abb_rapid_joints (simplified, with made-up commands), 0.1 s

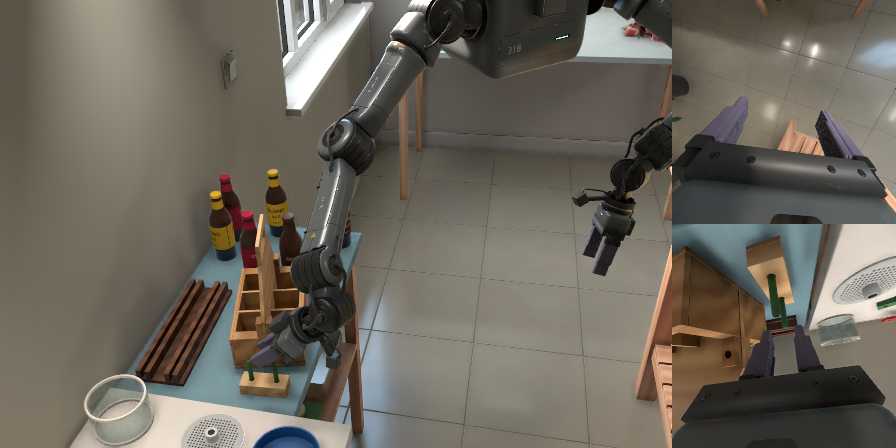R joints 15 52 -9 41 -45 -76 155, 268 -792 106, -48 -57 -67, 77 -64 0, 30. L joints 60 22 -97 98 -53 -25 -152, 378 -32 122, 6 -35 -94, -81 53 -25, 94. Torso joints 579. Camera 1255 -1038 1074, -76 33 -56, 43 90 -6
T_ROB_R: MoveAbsJ [15.0,52.2,-9.5,41.5,-45.1,-76.4,155.3], v10, fine, tool0;
T_ROB_R: g_MoveTo 29.5;
T_ROB_L: MoveAbsJ [60.3,21.8,-96.6,97.7,-52.7,-25.2,-151.6], v10, fine, tool0;
T_ROB_L: g_MoveTo 94.0;
Set_torso [579.5];

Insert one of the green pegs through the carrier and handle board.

T_ROB_R: MoveAbsJ [15.1,52.3,-10.4,41.5,-44.2,-76.2,154.9], v40, fine, tool0;
T_ROB_L: MoveAbsJ [60.3,21.9,-96.6,97.6,-52.7,-25.2,-151.7], v10, fine, tool0;
